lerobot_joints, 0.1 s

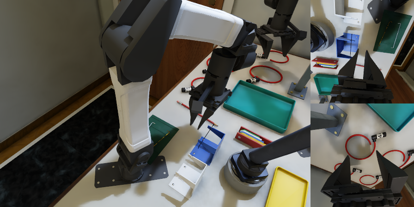R joints 1 28 71 84 91 0, 398 -297 915, -6 -1 -100, -2 100 -1, 75. L joints 66 1 109 79 87 19, 117 113 906, -12 13 -98, 73 68 0, 20. Camera -213 281 1331, 70 -12 -70, -15 -99 1
{"right_j1.pos": 0.9, "right_j2.pos": 28.4, "right_j3.pos": 70.9, "right_j4.pos": 84.2, "right_j5.pos": 90.7, "right_j6.pos": -0.3, "right_grip.pos": 100, "left_j1.pos": 66.3, "left_j2.pos": 1.2, "left_j3.pos": 109.5, "left_j4.pos": 78.9, "left_j5.pos": 86.9, "left_j6.pos": 18.8, "left_grip.pos": 27}

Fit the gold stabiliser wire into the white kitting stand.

{"right_j1.pos": 0.9, "right_j2.pos": 28.4, "right_j3.pos": 70.9, "right_j4.pos": 84.2, "right_j5.pos": 90.7, "right_j6.pos": -0.3, "right_grip.pos": 100, "left_j1.pos": 59.4, "left_j2.pos": 1.2, "left_j3.pos": 114.0, "left_j4.pos": 80.1, "left_j5.pos": 87.4, "left_j6.pos": 9.7, "left_grip.pos": 27}
